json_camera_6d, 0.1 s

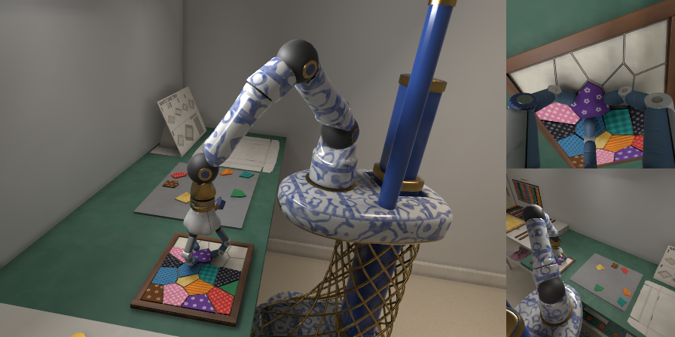R -134 231 897, -7 92 39, 56 36 -75, 45, tips 0 -32 133, 26 14 133, -26 14 132. Base. Camera 594, 9 -91 -40
{"arm": {"position": [-0.134, 0.231, 0.897], "rotation": [0.824, -0.167, 0.541, 0.562, 0.357, -0.746], "gripper": 0.045, "thumb": [0.000, -0.032, 0.133], "index": [0.026, 0.014, 0.133], "middle": [-0.026, 0.014, 0.132]}, "base": [0.000, 0.000, 0.000]}

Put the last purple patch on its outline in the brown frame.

{"arm": {"position": [-0.135, 0.222, 0.895], "rotation": [0.827, -0.165, 0.538, 0.559, 0.357, -0.749], "gripper": 0.049, "thumb": [0.000, -0.033, 0.135], "index": [0.028, 0.016, 0.134], "middle": [-0.029, 0.015, 0.133]}, "base": [0.000, 0.000, 0.000]}
